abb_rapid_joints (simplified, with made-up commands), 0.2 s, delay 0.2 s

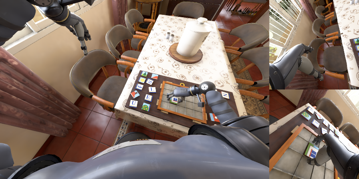R joints -20 43 16 109 78 -75 -61, 356 -357 42, 0 0 -100, 49 87 0, 64, tips 15 7 124, 24 86 126, 6 86 125, -10 42 57, -22 41 51. L joints 97 38 -69 109 68 -98 64, 539 131 420, 0 0 -100, -100 0 0, 96, tips 15 12 123, 21 -106 124, 4 -106 125, -13 -107 122, -28 -104 102. Torso joints 715. Base. Camera 118 -12 653, 53 -10 -84, -18 -98 0
T_ROB_R: MoveAbsJ [-20.0,43.2,15.6,109.4,77.6,-75.3,-61.1], v10, fine, tool0;
T_ROB_R: g_MoveTo 63.7;
T_ROB_R: Set_thumb [14.9,7.5,124.5];
T_ROB_R: Set_index [24.0,86.2,125.7];
T_ROB_R: Set_middle [6.1,86.3,125.4];
T_ROB_R: Set_ring [-9.7,42.1,56.9];
T_ROB_R: Set_little [-21.7,41.1,51.2];
T_ROB_L: MoveAbsJ [97.1,38.4,-69.2,108.7,68.4,-98.2,64.5], v10, fine, tool0;
T_ROB_L: g_MoveTo 96.0;
T_ROB_L: Set_thumb [15.1,12.0,123.1];
T_ROB_L: Set_index [21.1,-105.7,124.2];
T_ROB_L: Set_middle [4.0,-106.2,125.3];
T_ROB_L: Set_ring [-12.5,-106.9,121.5];
T_ROB_L: Set_little [-28.1,-104.4,102.2];
Set_torso [715.3];
Set_base [0.0,0.0,0.0];

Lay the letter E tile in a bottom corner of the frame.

T_ROB_R: MoveAbsJ [-17.4,43.9,13.7,114.4,76.0,-76.8,-54.0], v150, fine, tool0;
T_ROB_R: g_MoveTo 69.8;
T_ROB_R: Set_thumb [15.0,4.4,124.4];
T_ROB_R: Set_index [24.0,89.1,125.6];
T_ROB_R: Set_middle [6.0,89.2,125.4];
T_ROB_R: Set_ring [-9.7,40.5,61.9];
T_ROB_R: Set_little [-20.8,38.8,58.7];
T_ROB_L: MoveAbsJ [97.0,38.5,-69.2,108.7,68.4,-98.1,64.4], v10, fine, tool0;
